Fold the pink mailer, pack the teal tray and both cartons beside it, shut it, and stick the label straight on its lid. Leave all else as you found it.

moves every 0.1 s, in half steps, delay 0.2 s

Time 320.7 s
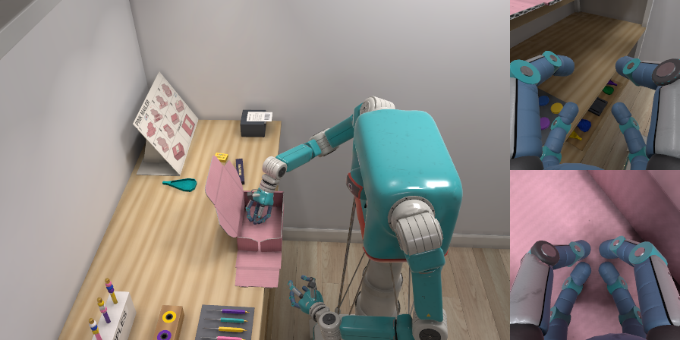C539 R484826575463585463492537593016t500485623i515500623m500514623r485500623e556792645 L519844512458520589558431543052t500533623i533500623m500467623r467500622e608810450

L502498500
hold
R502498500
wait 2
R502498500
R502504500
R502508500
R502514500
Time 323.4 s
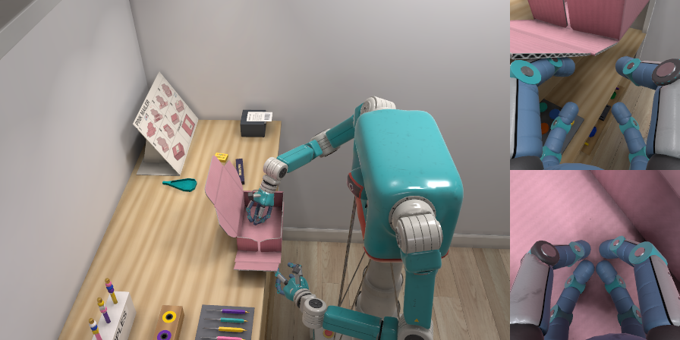C539 R485827575462584462491537592012t500485623i515500623m500511621r490500621e556793645 L508826514462523590559431542052t500533623i532500623m500467623r467500622e596810443

Rm500519507r480500507 L492474521484522518500i502500501
Rm500520507r479500507 L490484515486524520500
Rm500521507r478500507 L488488514486524520500
Rm500522507r477500507 L484490516486524520500i503500500
Rm500523507r476500507 L476492517486528516500
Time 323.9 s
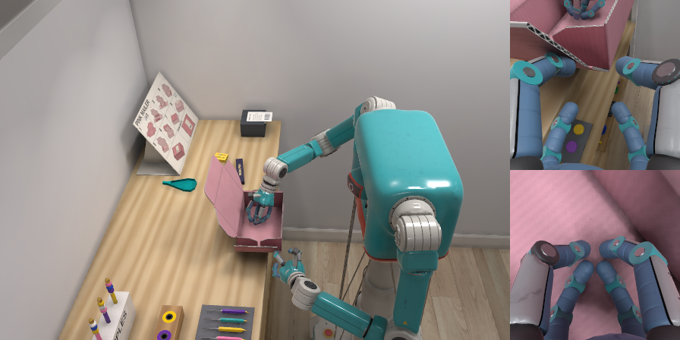C539 R485827575462584462491537592012t500485623i515500623m500511621r490500621e556793645 L507816521474530592574445539052t500533623i531500623m500467623r467500623e585808439

Rm500524507r475500507 L468492520487528512500
Rm500524507r475500507 L457490525490520499500
Rm500524507r474500507 L447488530490514485500i503500501
Rm500524507r474500507 L439488533491506477500i504500501
Rm500525507r474500507 L436490536495498472500
